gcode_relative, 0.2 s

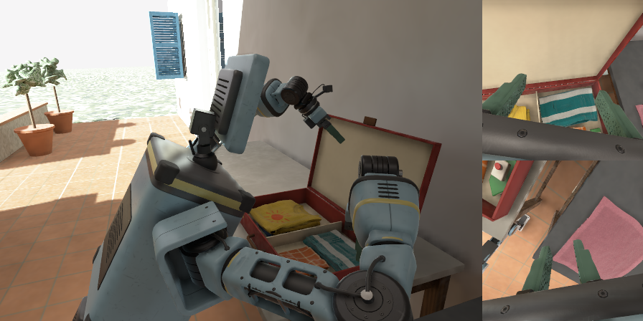R 428 -320 1040, 1 0 -100, 73 -68 1, 30. L 594 56 1229, 65 -22 -73, -34 -94 -2, 95. Base. Camera -34 -797 1480, 30 90 -31, 94 -33 -3

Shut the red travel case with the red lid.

T2 G91 G1 X12.7 Y9.3 Z18.9 A-0.9 B-2.1 C4.4 S98.2
